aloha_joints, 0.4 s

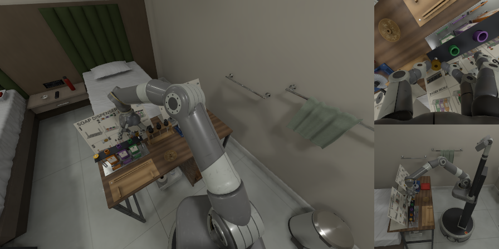R joints -21 47 32 74 -47 78 -52, 566 428 172, 0 0 -100, 8 100 0, 21, tips 0 -24 175, 30 95 176, 0 20 178, -30 94 176. Torso joints 760. Base. Camera 20 151 823, 67 -6 -74, -8 -100 0
[-0.374, 0.825, 0.554, 1.288, -0.821, 1.356, -0.916, 0.14, 0.000, -0.024, 0.175, 0.030, 0.095, 0.176, 0.000, 0.020, 0.178, -0.030, 0.094, 0.176, 0.760, 0.000, 0.000, 0.000]

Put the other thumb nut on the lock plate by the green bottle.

[-0.371, 0.823, 0.555, 1.302, -0.818, 1.332, -0.903, 0.04, 0.000, -0.011, 0.171, 0.030, 0.096, 0.176, 0.000, -0.001, 0.170, -0.030, 0.094, 0.176, 0.760, 0.000, 0.000, 0.000]
